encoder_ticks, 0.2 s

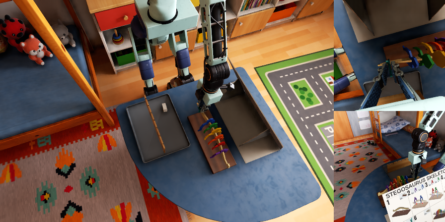R joints -5 39 -4 105 4 37 88, 514 18 121, -1 0 -100, 100 1 -1, 15. Torso joints 329. Base. Camera 824 -275 949, -38 15 -91, 35 94 0
1987,2488,2000,3243,2099,2466,3049,15,329,0,0,2048

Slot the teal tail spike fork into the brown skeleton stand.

1983,2447,1994,3251,2099,2493,3053,15,329,0,0,2048
